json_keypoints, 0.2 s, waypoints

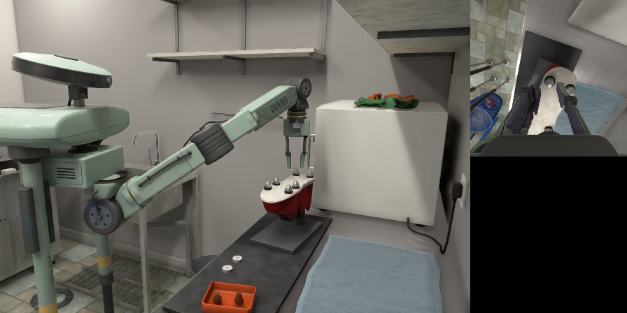R 744 300 1138, 2 1 -100, 100 4 2, 29. Base. Camera 779 -895 1406, -19 96 -21, 98 20 0
{"arm": {"points": [741.8, 298.9, 1257.7, 719.0, 299.0, 1137.3, 768.3, 301.1, 1138.1]}, "base": [0.0, 0.0, 0.000]}

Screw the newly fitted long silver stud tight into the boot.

{"arm": {"points": [717.8, 283.3, 1275.7, 677.1, 279.2, 1154.8, 763.4, 291.4, 1156.8]}}
